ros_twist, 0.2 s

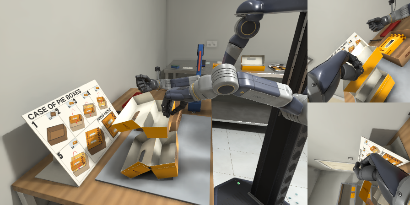R 606 -362 268, 49 71 50, 87 -44 -23, 0, tips 35 65 102, 20 42 64, 6 40 64, -10 37 59, -22 37 55. L 607 -49 216, 17 -30 -94, -46 82 -34, 0, tips 21 -44 123, 24 -56 125, 8 -50 125, -11 -45 120, -28 -51 109. Base. Camera 918 470 514, -39 -84 -39, -90 43 -2

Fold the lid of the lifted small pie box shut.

right_twist: {linear: {x: -0.004, y: -0.001, z: 0.002}, angular: {x: 0.00, y: 0.00, z: 0.00}}
right_gripper: {position: 0.000}
right_thumb: {thumb_x: 0.000, thumb_y: 0.000, thumb_z: 0.000}
right_index: {index_x: 0.000, index_y: 0.000, index_z: 0.000}
right_middle: {middle_x: 0.000, middle_y: 0.000, middle_z: 0.000}
right_ring: {ring_x: 0.000, ring_y: 0.000, ring_z: 0.000}
right_little: {little_x: 0.000, little_y: 0.000, little_z: 0.000}
left_twist: {linear: {x: -0.173, y: -0.130, z: 0.088}, angular: {x: 0.01, y: -0.35, z: -0.04}}
left_gripper: {position: 0.000}
left_thumb: {thumb_x: 0.000, thumb_y: 0.000, thumb_z: 0.000}
left_index: {index_x: 0.000, index_y: 0.000, index_z: 0.000}
left_middle: {middle_x: 0.000, middle_y: 0.000, middle_z: 0.000}
left_ring: {ring_x: 0.000, ring_y: 0.000, ring_z: 0.000}
left_little: {little_x: 0.000, little_y: 0.000, little_z: 0.000}
cmd_vel: {linear: {x: 0.000, y: 0.000}, angular: {z: 0.00}}
